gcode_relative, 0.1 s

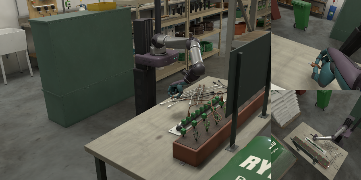R 494 -435 129, -2 -42 -91, -100 3 0, 1, tips 17 35 106, 19 57 108, 7 45 62, -10 43 55, -22 42 50. Base. Camera 1400 -1743 845, -63 68 -38, 75 66 -6

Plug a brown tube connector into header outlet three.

G91 G1 X-0.2 Y0.8 Z0.1 A0.0 B0.0 C0.0 S0.0
